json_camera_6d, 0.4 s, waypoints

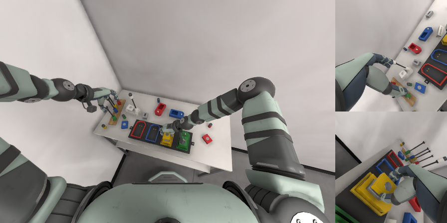R -3 145 705, -1 56 83, -97 -21 13, 38, tips 12 14 104, 20 65 105, 5 65 105, -8 36 47. L -271 -36 532, -1 56 83, -43 75 -50, 68, tips 12 1 104, 20 -79 105, 6 -79 105, -8 -34 55. Base. Head 0 56. Camera 1555, 0 -56 -83
{"right": {"position": [-0.003, 0.145, 0.705], "rotation": [-0.250, 0.802, -0.542, -0.968, -0.210, 0.134], "gripper": 0.038, "thumb": [0.012, 0.014, 0.104], "index": [0.020, 0.065, 0.105], "middle": [0.005, 0.065, 0.105], "ring": [-0.008, 0.036, 0.047]}, "left": {"position": [-0.271, -0.036, 0.532], "rotation": [0.903, 0.359, -0.235, -0.429, 0.749, -0.504], "gripper": 0.068, "thumb": [0.012, 0.001, 0.104], "index": [0.020, -0.079, 0.105], "middle": [0.006, -0.079, 0.105], "ring": [-0.008, -0.034, 0.055]}, "base": [0.000, 0.000, 0.000], "head": [-0.002, 0.978]}

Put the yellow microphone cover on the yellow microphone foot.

{"right": {"position": [-0.004, 0.151, 0.708], "rotation": [-0.248, 0.803, -0.542, -0.969, -0.211, 0.132], "gripper": 0.024, "thumb": [0.014, 0.040, 0.097], "index": [0.019, 0.050, 0.102], "middle": [0.004, 0.052, 0.101], "ring": [-0.008, 0.035, 0.048]}, "left": {"position": [-0.270, -0.036, 0.532], "rotation": [0.897, 0.370, -0.241, -0.441, 0.744, -0.501], "gripper": 0.067, "thumb": [0.013, 0.001, 0.104], "index": [0.020, -0.080, 0.105], "middle": [0.006, -0.080, 0.105], "ring": [-0.008, -0.035, 0.054]}, "base": [0.000, 0.000, 0.000], "head": [-0.007, 0.973]}
